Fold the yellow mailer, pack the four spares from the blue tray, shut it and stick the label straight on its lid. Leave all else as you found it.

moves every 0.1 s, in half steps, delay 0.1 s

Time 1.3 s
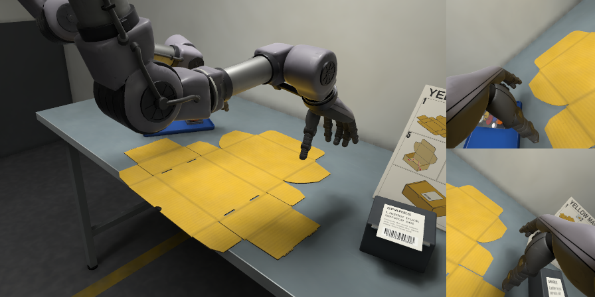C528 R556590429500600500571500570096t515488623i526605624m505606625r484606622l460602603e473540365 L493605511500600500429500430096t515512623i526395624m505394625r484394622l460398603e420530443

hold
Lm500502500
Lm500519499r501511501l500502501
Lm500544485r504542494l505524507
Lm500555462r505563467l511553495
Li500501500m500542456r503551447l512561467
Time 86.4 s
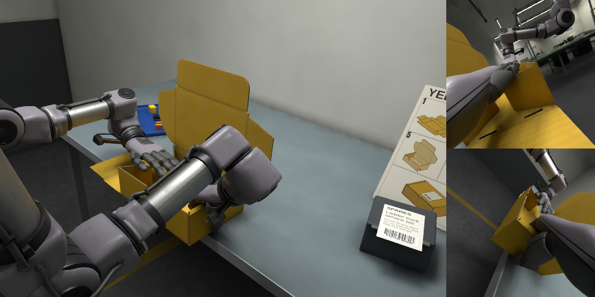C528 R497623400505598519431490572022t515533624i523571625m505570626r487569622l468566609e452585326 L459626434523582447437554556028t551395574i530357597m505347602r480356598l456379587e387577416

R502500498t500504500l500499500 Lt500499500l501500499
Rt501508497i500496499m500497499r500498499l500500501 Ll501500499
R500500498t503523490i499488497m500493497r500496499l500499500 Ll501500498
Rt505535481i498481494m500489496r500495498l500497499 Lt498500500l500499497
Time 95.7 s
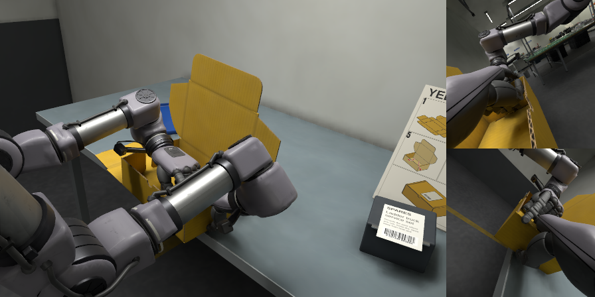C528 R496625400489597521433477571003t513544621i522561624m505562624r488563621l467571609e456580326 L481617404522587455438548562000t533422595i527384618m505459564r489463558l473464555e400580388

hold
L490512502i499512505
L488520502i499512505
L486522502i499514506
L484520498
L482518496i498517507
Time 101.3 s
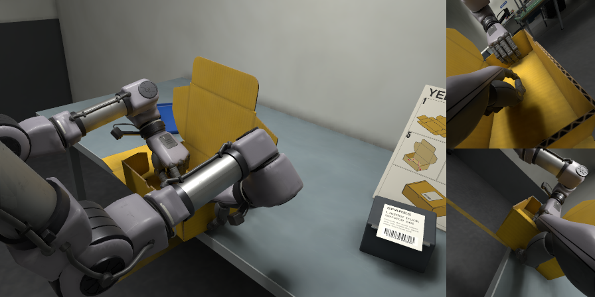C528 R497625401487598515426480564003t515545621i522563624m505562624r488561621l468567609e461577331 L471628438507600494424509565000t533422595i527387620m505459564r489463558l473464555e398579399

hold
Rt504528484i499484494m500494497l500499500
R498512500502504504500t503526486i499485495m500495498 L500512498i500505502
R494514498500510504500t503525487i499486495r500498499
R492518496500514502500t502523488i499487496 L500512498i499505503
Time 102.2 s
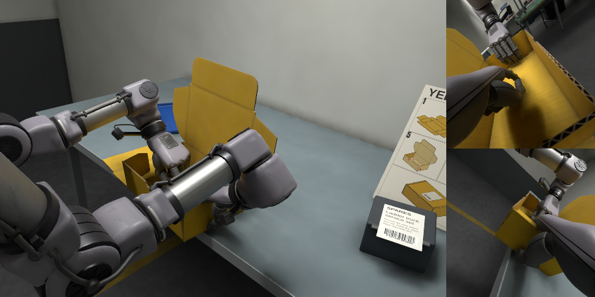C528 R496625401490598515433482572003t514544621i522563624m505562624r488562621l468568609e456579330 L471628438507600493425510565000t533422595i527388621m505459564r489463558l473464555e398579400

Li499506502
L496514496i499507502
hold
R490530492t504519491i499491497m500496499r500497499l500499500 Li499508503
R492520496494506504500t503516493i499493498m500497499r500498500
R496508498490508504500t503514494i500494498m500498499 Li499509503
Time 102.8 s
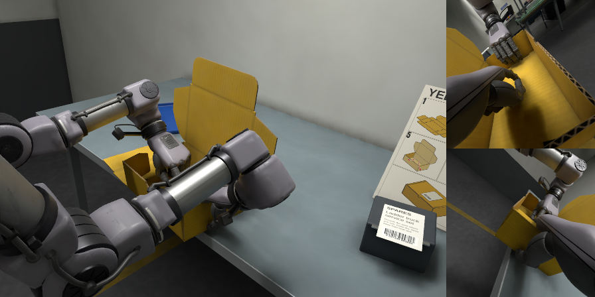C528 R496625401491598515433483572004t515544621i522562624m505562624r488562621l467568609e456579330 L471628438508599493425510565000t533422595i527388620m505459564r489463558l473464555e398579400

R498498500488506508500t502512496i500495499m500498500l500500501 Li499509503
R500492502484502512500t502511496i500496499m500498500 Li499510504
R502486504478500514500t503511496
R502484504476498516500l500498500 Li499511504
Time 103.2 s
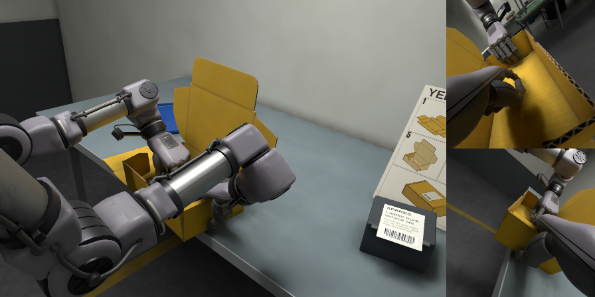C528 R496624401487599504435488575005t514542622i522563624m505563625r488562622l467569610e459577334 L471628438508599493424510564000t533422595i527388621m505459564r489463558l473464555e398579400

R502484504478498516500 Li499510503
R502488502480500514500l500498499
R500498502488500510500t502511496l500498500 Li499510503
R500508500
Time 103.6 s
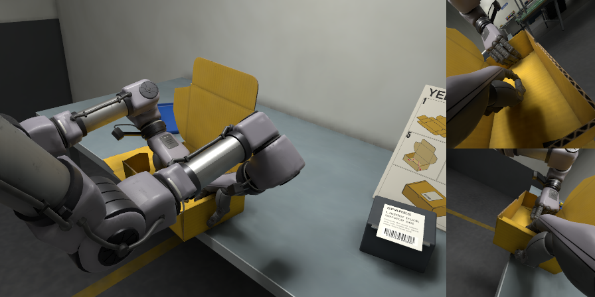C528 R496622401476597489435493576005t515542622i522563624m505563625r488562622l468566609e465572340 L471628438508599493424510564000t533422595i527389621m505459564r489463558l473464555e398579399

R498512498500500500500 Li499511504
R496516498t501511496l500498500
R494520496
R492522494t500510496l500498500 Li499511503
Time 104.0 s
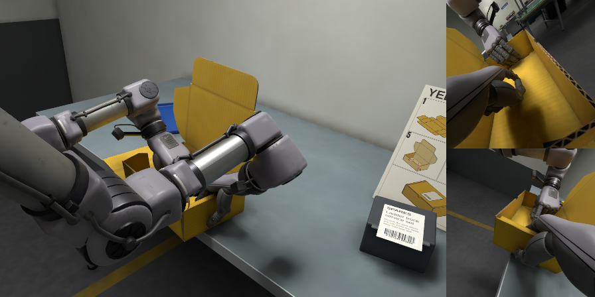C528 R497623401476596489435493576005t516543622i522563624m505563625r488562622l468565610e465572340 L472628438508599493424510564000t533422595i527389621m505459564r489463558l473464555e398579400

R492520494 Li499511503
Rl500499500
Rl500499500
hold
R492518494t499510496l500499500
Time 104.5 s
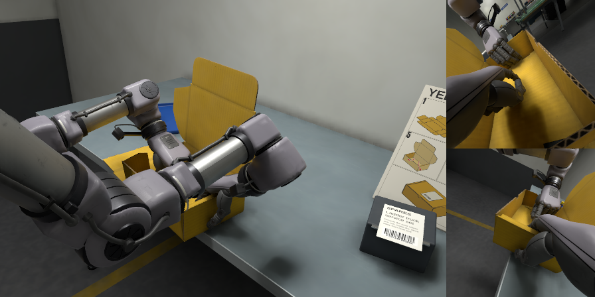C528 R497623401477597490435493575005t516543622i522563624m505563625r488562622l469563610e465572339 L472628438508599493424510565000t533422595i526390621m505459564r489463558l473464555e398579400

R490522494494500504500
R488528492492500508500t501510496l500498500 Li499511504
R488532490492500508500
R486536488490500510500
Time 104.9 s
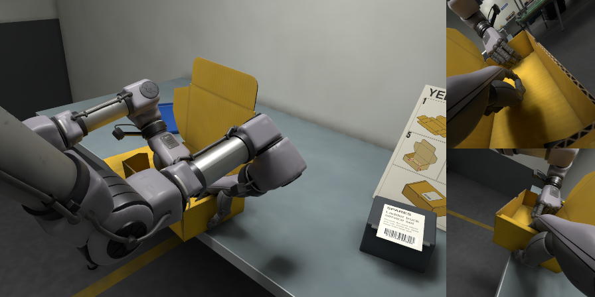C528 R497624402476597489434492575005t516542622i522562624m505562624r488562621l469562610e466572340 L472628438508599493424510565000t533422595i526390621m505459564r489463558l473464555e398579400

R486536488
Rr500499500
Li499511503
hold
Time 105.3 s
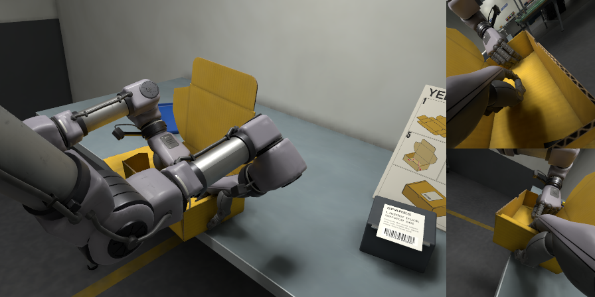C528 R497624402476597489434492575005t516542622i522562624m505562624r488561621l469561610e466572340 L472628438508599493425511565000t533422595i526390621m505459564r489463558l473464555e398579400

R488534488t501513495i500495499m500498499
R490524490492504506500t501516493i500494498m500497499
R492514492494504504500t501517493i499493498 L494514498506500506500
R494504496498502502500 L500502502506508506500
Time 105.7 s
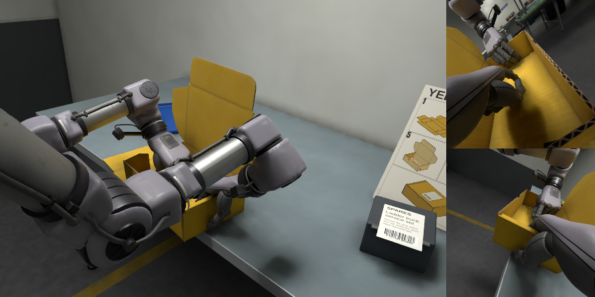C528 R497624401477597490435492575004t516543622i522562624m505562624r488562621l469562610e465573339 L472628438508599493425511565000t533422595i527389621m505459564r489463558l473464555e399579400

R496498498504500500500r500498499 L504488506506516506500
R496494498512498496500t502516493r500497499 L502466506504512504500i499510503
R498492496518494492500m500496498 L496444508500504500500i499507502
R500498496512494494500i499491497 L482426506494498494500i501494498
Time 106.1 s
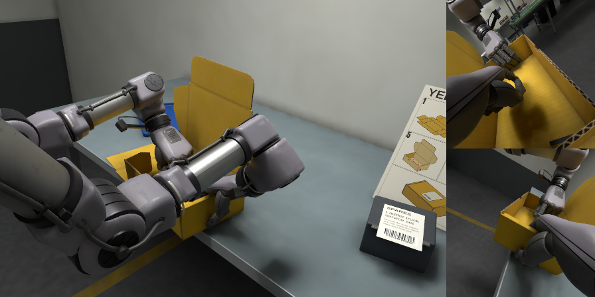C528 R496623401481598497432489573004t516544622i522563625m505563625r488561621l469561610e463574337 L472621439507600493430509571000t533422595i525401625m505459564r489463558l473464555e401577402

Ri499490497m500495498 L468418506490494490500i501490497
R500502502502498500500 L462434508490492488500i501490497
L460458508488492488500
R500500498502496498500 L444472506484488484500
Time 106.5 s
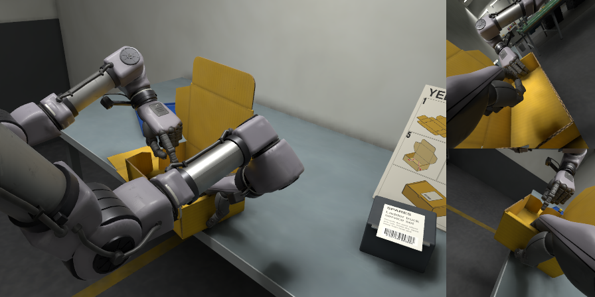C528 R496623401482598499431488571004t516544622i522564625m505562625r488561621l469561610e463574337 L465607440515598487427520566000t533422595i526390622m505459564r489463558l473464555e390580406

R500500498504494496500 L424474506480482478500
R498502500504494496500 L408484500480476474500
R496504500504494498500 L404498494480472472500
R500502498504494496500 L404508486482468470500
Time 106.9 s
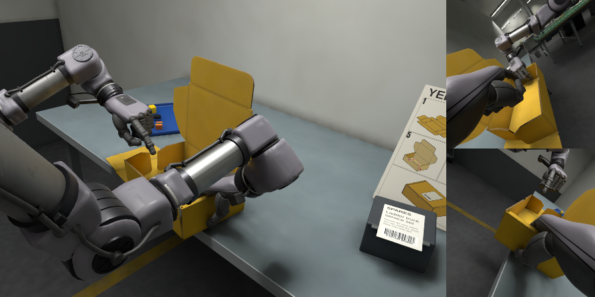C528 R496623401484599501428487568004t516544622i522564625m505562625r488561621l469561610e463575337 L448603440535591479423541550000t533422595i526390621m505459564r489463558l473464555e354579412

R502500498504494496500 L406510484484464470500
R500500498502494496500 L412514488484466468500
R502502500502494496500 L422520494482468468500
L436526502482472470500
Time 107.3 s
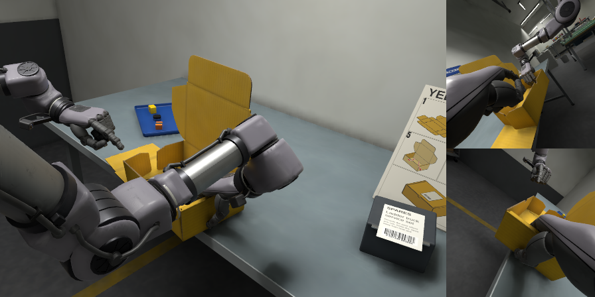C528 R496623401486599503425488565004t517544622i522564625m505562625r488560621l469561610e462575337 L430605437559578480426562525000t533422595i526390621m505459564r489463558l473464555e319561415

R502500500502496498500 L452534508484478474500
L468528508488484480500
L486514504494492488500
hold
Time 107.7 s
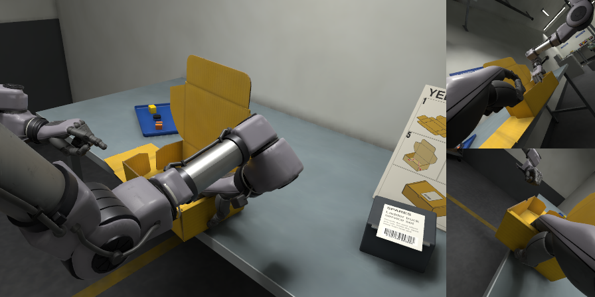C528 R497623401487599503424488563004t517544622i522564625m505562625r488560621l469561610e462574337 L423609439572567482434574510000t533422595i526390621m505459564r489463558l473464555e314557414

Rt500515494
hold
hold
hold
L504500500
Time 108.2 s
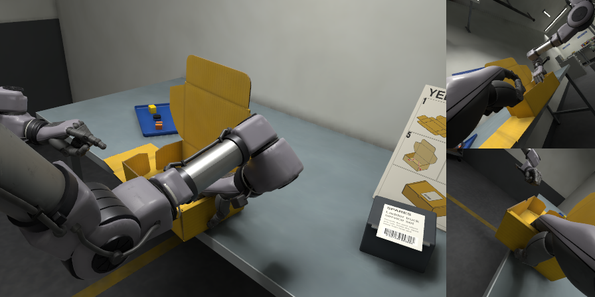C528 R497623401487599503424488563004t517544623i522564625m505562625r488560621l469561610e462574337 L424609439572567482434574510000t533422595i526390621m505459564r489463558l473464555e314558414

hold
L504500500
hold
hold
